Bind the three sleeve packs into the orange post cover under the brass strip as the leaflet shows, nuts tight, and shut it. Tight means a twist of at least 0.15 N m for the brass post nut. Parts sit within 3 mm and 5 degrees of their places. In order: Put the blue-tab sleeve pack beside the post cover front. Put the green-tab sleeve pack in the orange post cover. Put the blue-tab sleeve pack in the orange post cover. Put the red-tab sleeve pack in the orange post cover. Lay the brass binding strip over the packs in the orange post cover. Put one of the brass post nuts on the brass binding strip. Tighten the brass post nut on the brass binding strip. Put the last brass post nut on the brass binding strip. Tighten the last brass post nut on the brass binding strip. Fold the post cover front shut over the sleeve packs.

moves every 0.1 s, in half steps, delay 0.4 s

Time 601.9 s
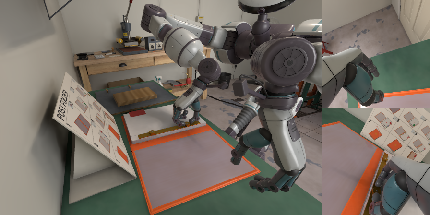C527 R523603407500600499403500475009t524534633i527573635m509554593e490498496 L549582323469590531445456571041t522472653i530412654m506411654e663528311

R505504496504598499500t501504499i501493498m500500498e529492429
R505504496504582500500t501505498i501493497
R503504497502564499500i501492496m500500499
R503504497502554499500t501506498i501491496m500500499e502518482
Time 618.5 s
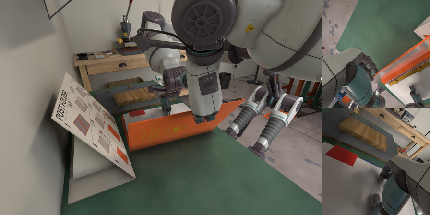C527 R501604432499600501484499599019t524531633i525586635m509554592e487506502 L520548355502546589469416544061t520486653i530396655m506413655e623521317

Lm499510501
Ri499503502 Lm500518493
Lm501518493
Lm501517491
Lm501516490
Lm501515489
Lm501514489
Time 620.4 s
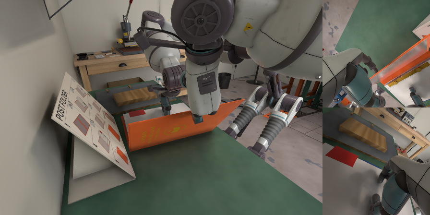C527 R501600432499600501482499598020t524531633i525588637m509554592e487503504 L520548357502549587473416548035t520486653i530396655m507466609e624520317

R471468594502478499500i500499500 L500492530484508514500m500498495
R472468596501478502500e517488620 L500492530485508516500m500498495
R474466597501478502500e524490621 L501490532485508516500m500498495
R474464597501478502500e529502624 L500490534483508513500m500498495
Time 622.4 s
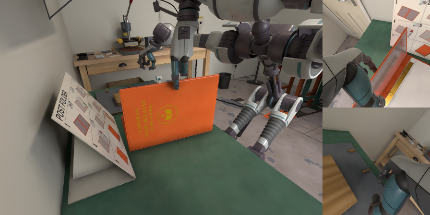C527 R473571530501600500417501556019t524531633i525586635m509554592e538537620 L514545394504595532512468594043t520486653i530396655m507451580e606493332

R488496532 L480522533477502502500
R495500510 L473536525482502502500
L471542530484502502500
L471540543484500504500e443494553
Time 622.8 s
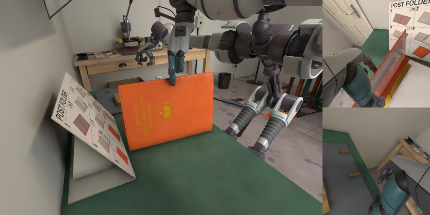C527 R468569548500600500410500544019t524531633i525586635m509554592e555543629 L512546403502599515515485598043t520486653i530396655m507451580e596487341

L475534560482500504500e442478568
L477530570482500504500e445458587
L478536574480500503500e439466595
L477542577480500503500e433488595
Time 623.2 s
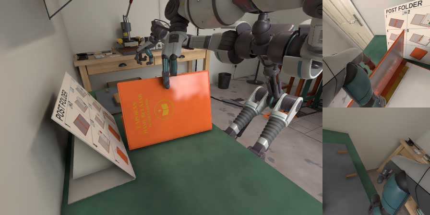C527 R468569549500600501410500543019t524531633i525586635m509554592e556544630 L506554409501600503516497599043t520486653i530396655m507451580e585486350

L477554575480500503500e430510592
L477560570480500503500e426540583
L481566565478500504500e424580565
L484570559480500503500
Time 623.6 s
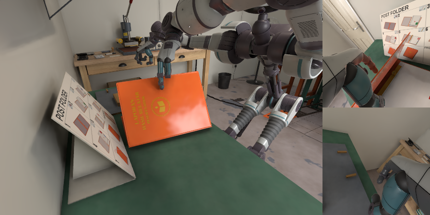C527 R468569550500600500410499544019t524531633i525586635m509554592e556544630 L502562424498599488516512598043t520486653i530396655m507451580e572481369

R500500500 L486570548482500504500
L490560538484502504500t499499500e464522569
L495548525490502502500e476516550
L495534517496500501500t498499500e486516525
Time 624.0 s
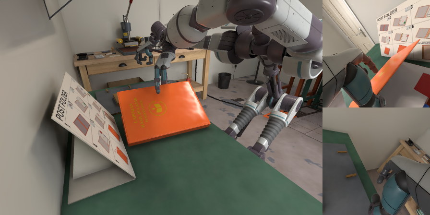C527 R468569549500600500410500544019t524531633i525586635m509554592e556544630 L497575437496596474516527595043t520487653i530396655m507451580e557493385

L497532510e488526509
L498532507t498499500
L498532507t498499499
L496530508t497499499
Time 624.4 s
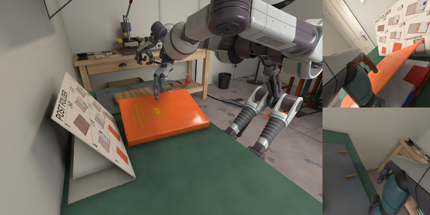C527 R468569550500600500410500544019t524531633i525586635m509554592e557544630 L496585443495594466515535593042t519486653i530396655m507451580e551498396

L496530512t497498499
L495526515t496499500
L492518520t496499500
L493510526t497500500
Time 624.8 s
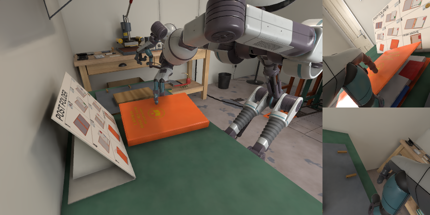C527 R468569549500600500410500544019t524531633i525586635m509554592e557544630 L495592445495594466515534593042t517486653i530396655m507451580e549503397

L491500529t498500500
L491492527t498500500
L495492517t501501501
Lt506501501
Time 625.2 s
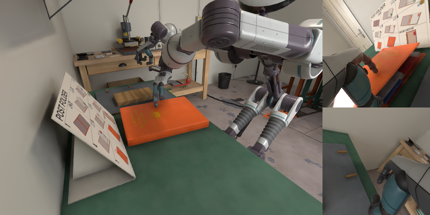C527 R468569549500600500410500544019t524531633i525586635m509554592e557544630 L494596449495594466515534593041t513485652i530396655m507451580e547507401

L500500500t507501501
Lt506500500
hold
hold
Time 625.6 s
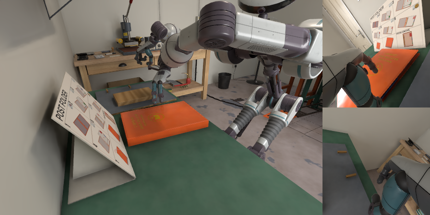C527 R468569549500600500410500544019t524531633i525586635m509554592e557544630 L493595452495594466515534593042t513486653i530396655m507451580e546507404

hold
L502498499e501492504
hold
hold
hold
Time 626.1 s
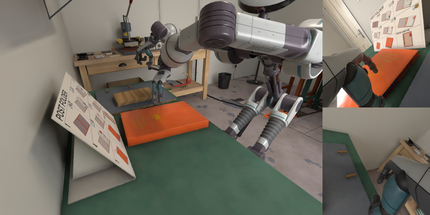C527 R468569549500600500410500544019t524531633i525586635m509554592e557544630 L493595452495594466515534593042t519486653i530396655m507451580e546507404

hold
L500474500t502500500i500502500m500492545e505478502
L500446500t502502500i500501500m498449574e514454497
L505424496e519438499
L512422487502502499500i500499500e524440485
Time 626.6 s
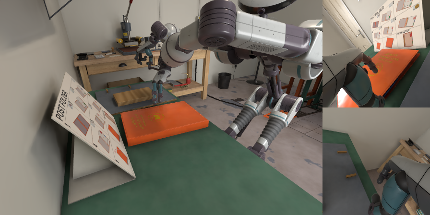C527 R468569549500600500410500544019t524531633i525586635m509554592e556544630 L493595452495594466515534593042t519486653i530396655m507451580e546506405

L525426469508508497500m501483504e535452438
L539436449515514494500e546470393
L549446431521516492500e562466375
L555452424521518492500e582436387
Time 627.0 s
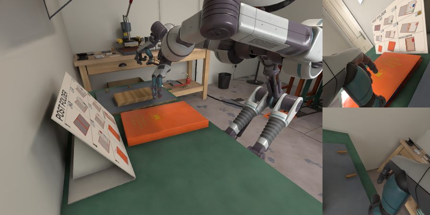C527 R468569549500600500410500544019t524531633i525586635m509554592e557544630 L493583452494594466515534593065t521487653i530397655m505406653e550495403

L560454425521518492500e593436389
L558454427521518492500e596460384
L556458428521516492500e597484381
L551460430519516493500
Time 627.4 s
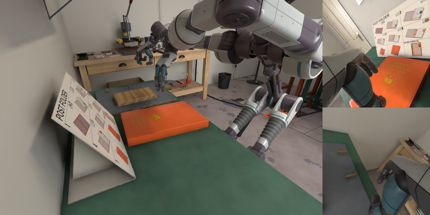C527 R468569549500600500410500543019t524531633i525586635m509554592e557544630 L502571441495597478526523594071t521488653i530397655m506397654e563485381

L541468444517514494500
L530476459511510496500
L516488479505504496500
hold
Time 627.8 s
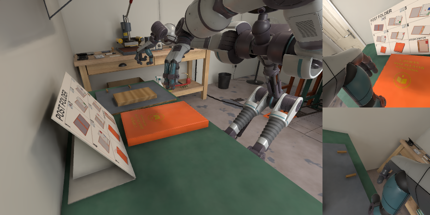C527 R468569549500600500410500544019t524531633i525586635m509554592e557544630 L514562427497600493539508592071t521488653i530397655m506396654e583480357

hold
hold
hold
hold
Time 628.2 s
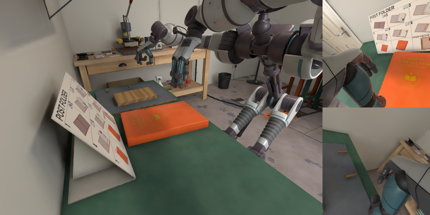C527 R468569549500600500410499544019t524531633i525586635m509554592e557544630 L520557419500600500545500589071t521488653i530397655m506396654e591481348

hold
hold
hold
hold
